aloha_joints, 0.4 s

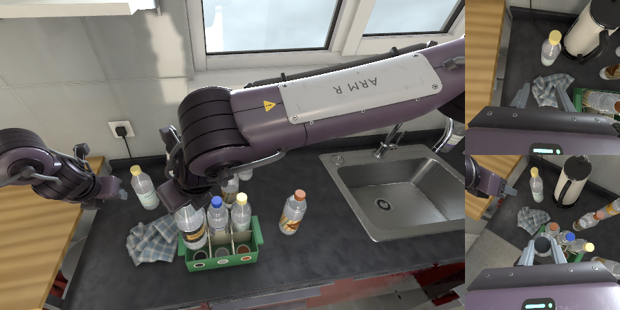R joints 119 10 -99 115 -62 -1 -26, 408 109 1143, 33 31 -89, 69 -72 0, 31. L joints 118 77 -124 122 -65 -18 -40, 480 341 1041, 42 6 -91, 16 -99 0, 52. Torso joints 816. Base. Head 0 44. Camera 140 3 1531, 72 0 -69, 0 -100 0
[2.056, 1.344, -2.156, 2.121, -1.139, -0.312, -0.702, 0.47, 2.074, 0.183, -1.723, 2.003, -1.086, -0.010, -0.450, 0.28, 0.816, 0.000, 0.000, 0.000, 0.000, 0.760]

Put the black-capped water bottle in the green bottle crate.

[2.056, 1.347, -2.157, 2.123, -1.138, -0.314, -0.704, 0.47, 2.035, 0.179, -1.767, 2.012, -1.043, -0.061, -0.479, 0.00, 0.816, 0.000, 0.000, 0.000, 0.001, 0.760]
